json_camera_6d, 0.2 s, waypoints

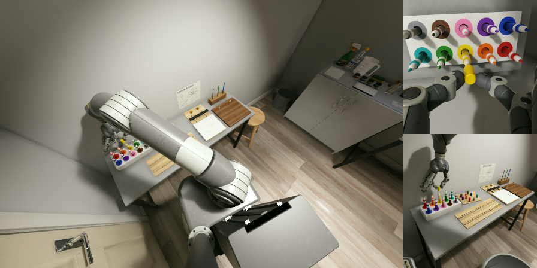R -527 35 883, -9 57 82, -84 40 -37, 12, tips 0 -19 175, 30 102 174, 0 17 177, -30 99 175. Base. Camera 1703, 0 -53 -85
{"arm": {"position": [-0.527, 0.035, 0.883], "rotation": [0.540, 0.715, -0.444, -0.837, 0.402, -0.371], "gripper": 0.012, "thumb": [0.000, -0.019, 0.175], "index": [0.030, 0.102, 0.174], "middle": [0.000, 0.017, 0.177], "ring": [-0.030, 0.099, 0.175]}, "base": [0.000, 0.000, 0.000]}

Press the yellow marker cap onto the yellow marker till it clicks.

{"arm": {"position": [-0.528, 0.036, 0.883], "rotation": [0.541, 0.716, -0.441, -0.836, 0.400, -0.376], "gripper": 0.000, "thumb": [0.000, -0.009, 0.171], "index": [0.030, 0.108, 0.170], "middle": [0.000, 0.001, 0.171], "ring": [-0.030, 0.099, 0.175]}, "base": [-0.001, 0.000, -0.001]}
